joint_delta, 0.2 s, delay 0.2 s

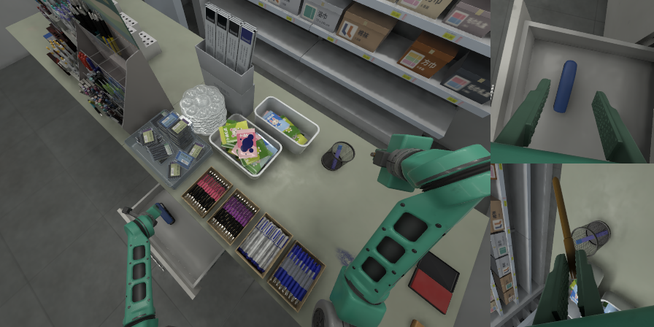R joints 1 -2 40 98 131 125 38, 552 -268 625, 58 -10 -81, -82 -11 -57, 11. L joints 41 -46 24 94 151 52 16, 210 475 202, 23 44 -87, 89 -47 0, 56. Torso joints 263. Base. Camera 254 17 1057, 36 11 -93, 30 -95 0

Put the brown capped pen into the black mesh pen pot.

R497567442487561463821498 L500500500500500500499500
